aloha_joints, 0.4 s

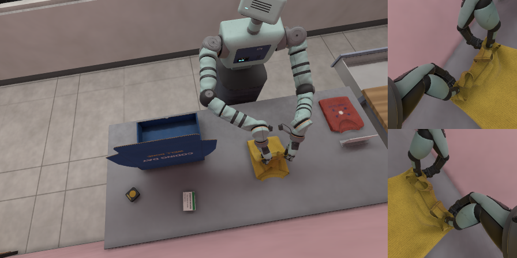R joints 90 34 -75 69 75 -64 66, 677 -36 906, 6 1 -100, 96 27 6, 3, tips 13 34 103, 18 49 105, 3 49 104. L joints 66 20 -25 73 54 -91 50, 677 85 906, 5 -1 -100, -97 23 -5, 1, tips 14 -36 103, 17 -49 104, 3 -49 105. Torso joints 206. Base. Camera 886 -379 1889, -40 0 -92, 12 99 -6
[1.145, 0.356, -0.428, 1.274, 0.940, -1.594, 0.865, 0.01, 0.014, -0.036, 0.103, 0.017, -0.049, 0.104, 0.003, -0.049, 0.105, 1.573, 0.591, -1.309, 1.208, 1.310, -1.113, 1.153, 0.03, 0.013, 0.034, 0.103, 0.018, 0.049, 0.105, 0.003, 0.049, 0.104, 0.206, 0.000, 0.000, 0.000]

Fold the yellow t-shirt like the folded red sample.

[1.178, 0.326, -0.461, 1.074, 0.860, -1.374, 0.741, 0.00, 0.014, -0.045, 0.099, 0.017, -0.041, 0.101, 0.004, -0.047, 0.103, 1.537, 0.484, -1.303, 0.986, 1.271, -0.988, 1.017, 0.00, 0.014, 0.045, 0.099, 0.017, 0.039, 0.101, 0.003, 0.046, 0.103, 0.206, 0.000, 0.000, 0.000]
